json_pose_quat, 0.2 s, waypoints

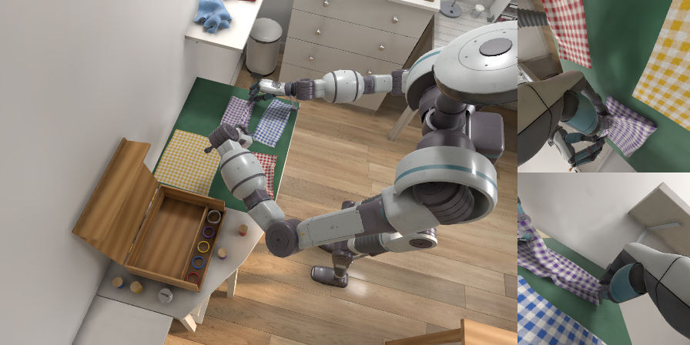R 681 -355 36, 57 3 -82, 82 3 57, 0, tips 20 52 154, 30 67 156, 5 61 154. L 688 -154 45, 35 -82 -44, 83 5 56, 0, tips 18 -47 154, 30 -59 154, 5 -62 155. Base. Camera 440 741 1328, 7 -49 -87, -95 -29 9
{"right": {"position": [0.681, -0.355, 0.036], "rotation": [0.203, 0.662, 0.688, 0.217], "gripper": 0.000, "thumb": [0.020, 0.052, 0.154], "index": [0.030, 0.067, 0.156], "middle": [0.005, 0.061, 0.154]}, "left": {"position": [0.688, -0.154, 0.045], "rotation": [0.511, 0.676, 0.516, -0.129], "gripper": 0.000, "thumb": [0.018, -0.047, 0.154], "index": [0.030, -0.059, 0.154], "middle": [0.005, -0.062, 0.155]}, "base": [0.000, 0.000, 0.000]}

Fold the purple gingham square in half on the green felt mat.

{"right": {"position": [0.682, -0.356, 0.040], "rotation": [0.205, 0.661, 0.687, 0.222], "thumb": [0.022, 0.064, 0.150], "index": [0.029, 0.058, 0.153], "middle": [0.006, 0.059, 0.153]}, "left": {"position": [0.690, -0.154, 0.050], "thumb": [0.022, -0.059, 0.150], "index": [0.029, -0.054, 0.152], "middle": [0.006, -0.058, 0.153]}}
